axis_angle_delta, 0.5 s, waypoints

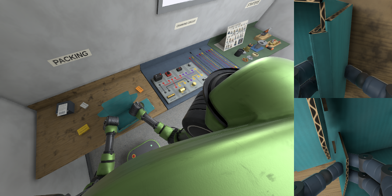R 484 -116 57, 46 19 -87, -8 98 17, 0, tips 0 -7 142, 12 10 145, -12 8 144. L 429 119 29, 26 -16 -95, -4 98 -18, 7, tips 0 8 139, 12 -16 144, -12 -15 145. Base. Camera 88 -32 920, 44 -24 -87, -48 -88 0

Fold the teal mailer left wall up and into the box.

right position: -1.3 0.2 3.4; rotation: 0.15 0.98 0.17 0.5; gripper: 0.8; thumb: 0.0 -0.5 0.0; index: 0.0 0.5 0.0; middle: 0.0 0.5 0.0
left position: -0.2 -0.3 -0.9; rotation: -0.72 -0.68 -0.18 7.7; gripper: 0.0; thumb: 0.0 -1.7 -1.0; index: 0.0 1.9 -0.7; middle: 0.0 2.0 -0.9
base: 0.0 0.0 0.0
